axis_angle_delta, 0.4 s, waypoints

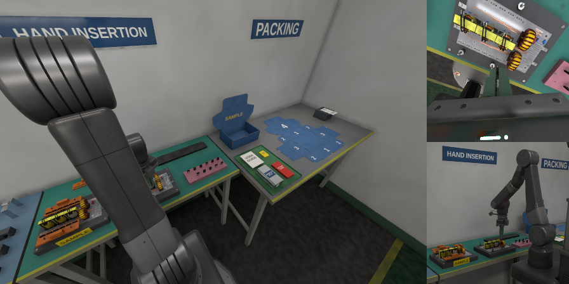R 421 -22 128, 0 0 -100, 50 -87 0, 4. Base. Camera -96 -45 701, 67 -41 -62, -52 -85 0

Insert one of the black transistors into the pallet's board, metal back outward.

position: -0.1 5.9 -0.8; rotation: 0.01 0.00 1.00 35.6; gripper: 0.0
base: 0.0 0.0 0.0
